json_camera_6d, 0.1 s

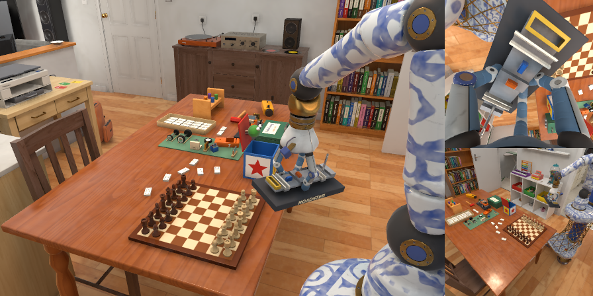R 188 77 885, 0 89 46, -47 -41 78, 34, tips 0 -39 147, 10 15 141, -11 15 142. Base. Camera 760, 0 -89 -46
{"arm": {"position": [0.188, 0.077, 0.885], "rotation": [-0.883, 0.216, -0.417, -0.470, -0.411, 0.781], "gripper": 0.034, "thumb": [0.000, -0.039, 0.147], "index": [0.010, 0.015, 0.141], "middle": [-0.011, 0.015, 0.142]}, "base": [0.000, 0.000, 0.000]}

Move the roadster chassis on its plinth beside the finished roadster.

{"arm": {"position": [0.188, 0.074, 0.883], "rotation": [-0.883, 0.217, -0.417, -0.470, -0.408, 0.783], "gripper": 0.020, "thumb": [0.000, -0.009, 0.136], "index": [-0.003, -0.002, 0.131], "middle": [0.002, -0.001, 0.130]}, "base": [0.013, -0.046, 0.021]}
